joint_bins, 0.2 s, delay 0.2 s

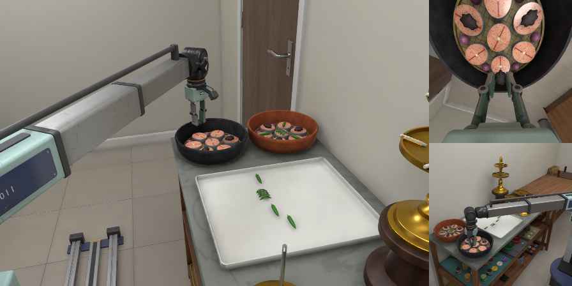R joints 35 90 251 251 0 -90 114, 834 -557 100, -1 0 -100, -51 86 0, 22. Torso joints 613. Base. Camera -326 -384 647, 86 -17 -48, -21 -98 -3

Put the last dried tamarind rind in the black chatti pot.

128 124 128 128 128 132 128 52 128 128 128 128
